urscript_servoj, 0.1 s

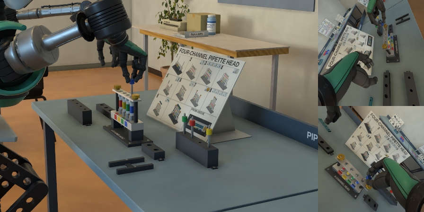R joints 129 42 -107 122 77 -66 70, 467 -47 212, 0 0 -100, 97 25 0, 10, tips 15 34 125, 24 58 126, 7 60 126, -10 41 61, -21 40 55. L joints 125 69 -107 106 118 -62 -28, 489 220 220, 0 0 -100, -49 87 0, 37, tips 15 -21 124, 24 -73 125, 6 -73 125, -10 -40 66, -21 -39 60. Torso joints 231. Base. Camera -206 -1621 548, 43 87 -24, 90 -44 0
servoj([2.2506, 0.7334, -1.8717, 2.1240, 1.3419, -1.1524, 1.2289]) # right
rq_move(228) # right
set_thumb([0.015, 0.034, 0.125]) # right
set_index([0.024, 0.058, 0.126]) # right
set_middle([0.007, 0.060, 0.126]) # right
set_ring([-0.010, 0.041, 0.061]) # right
set_little([-0.021, 0.040, 0.055]) # right
servoj([2.1769, 1.2120, -1.8624, 1.8493, 2.0557, -1.0878, -0.4956]) # left
rq_move(157) # left
set_thumb([0.015, -0.021, 0.124]) # left
set_index([0.024, -0.073, 0.125]) # left
set_middle([0.006, -0.073, 0.125]) # left
set_ring([-0.010, -0.040, 0.066]) # left
set_little([-0.021, -0.039, 0.060]) # left
set_torso([0.231])
set_base([0.000, 0.000, 0.0000])

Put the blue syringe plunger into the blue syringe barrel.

servoj([2.2154, 0.7326, -1.8930, 2.1390, 1.2828, -1.1340, 1.2622]) # right
rq_move(255) # right
set_thumb([0.016, 0.041, 0.123]) # right
set_index([0.023, 0.055, 0.125]) # right
set_middle([0.006, 0.058, 0.125]) # right
set_little([-0.021, 0.040, 0.056]) # right
set_thumb([0.016, -0.021, 0.125]) # left
set_middle([0.006, -0.072, 0.125]) # left
set_base([0.000, 0.000, -0.0004])
